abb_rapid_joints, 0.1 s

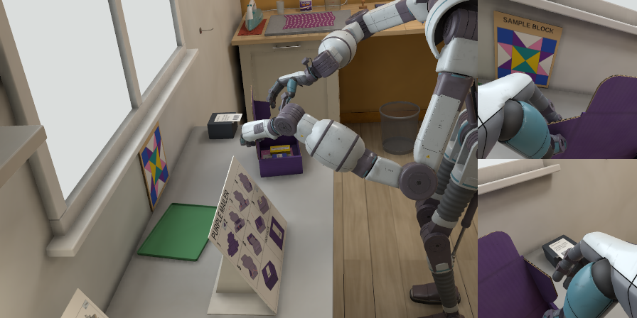R joints 67 48 -79 125 10 -81 141, 659 -99 1010, 49 47 -73, 68 -73 -2, 47, tips 21 25 153, 30 93 155, 5 91 154. L joints 27 24 -8 108 44 -65 43, 714 165 997, 13 -69 -71, -98 -19 0, 0, tips 22 -48 153, 31 -65 155, 6 -67 154. Torso joints 550. Base. Camera 397 1989 1941, 18 -86 -48, -98 -15 -11
T_ROB_R: MoveAbsJ [66.8,48.3,-79.1,124.7,9.9,-81.0,141.3], vmax, fine, tool0;
T_ROB_R: g_MoveTo 46.6;
T_ROB_R: Set_thumb [21.2,25.0,152.9];
T_ROB_R: Set_index [30.4,93.3,154.7];
T_ROB_R: Set_middle [5.3,90.7,154.1];
T_ROB_L: MoveAbsJ [27.5,24.4,-7.5,107.8,44.3,-65.3,43.2], vmax, fine, tool0;
T_ROB_L: g_MoveTo 0.0;
T_ROB_L: Set_thumb [21.6,-47.8,152.8];
T_ROB_L: Set_index [30.5,-65.4,155.0];
T_ROB_L: Set_middle [5.6,-67.1,153.9];
Set_torso [550.3];
Set_base [0.0,0.0,0.0];

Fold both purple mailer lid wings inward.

T_ROB_R: MoveAbsJ [69.3,54.4,-79.6,122.3,16.4,-66.5,131.5], vmax, fine, tool0;
T_ROB_R: g_MoveTo 46.0;
T_ROB_R: Set_thumb [21.4,24.8,152.9];
T_ROB_R: Set_index [29.3,91.3,154.7];
T_ROB_R: Set_middle [5.4,90.8,154.0];
T_ROB_L: MoveAbsJ [27.5,24.4,-7.6,107.6,44.3,-65.3,43.1], vmax, fine, tool0;
T_ROB_L: Set_thumb [26.9,-61.3,148.5];
T_ROB_L: Set_index [29.5,-53.8,150.3];
T_ROB_L: Set_middle [6.1,-63.4,151.4];
